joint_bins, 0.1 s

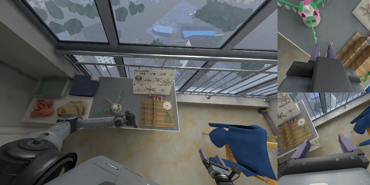R joints -44 6 50 127 -60 -24 -142, 257 -447 308, 68 4 -73, 3 -100 -3, 94. L joints 8 34 -66 107 6 -89 110, 315 166 161, 26 30 -92, 75 -66 0, 28. Torso joints 658. Base. Head 22 67. Camera 214 22 1007, 36 15 -92, 37 -93 0

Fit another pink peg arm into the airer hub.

128 128 128 128 128 128 128 255 134 121 117 121 128 128 131 75 128 128 128 128 128 128
